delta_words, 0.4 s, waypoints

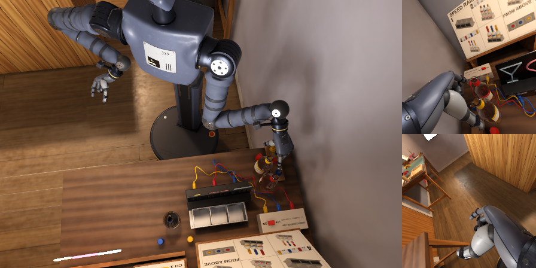R -480 1186 632, -26 57 -78, -78 35 51, 53, tips 15 0 124, 15 93 125, 6 43 74, -10 40 66, -22 39 59. L 321 1090 310, -9 99 -14, -41 9 91, 70, tips 15 12 123, 16 -103 125, 6 -44 74, -10 -40 66, -22 -39 60. Base. Camera 1350, 2 94 35, 100 -2 0

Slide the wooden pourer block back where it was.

R right 0 close 1t500500500i500500500r500500500l500500500 L right 12 down 7 away 30 tipnear 2 ccw 9 tipleft 5 close 19t499487502i499510502m500500500r500500499l500500500 B500500500
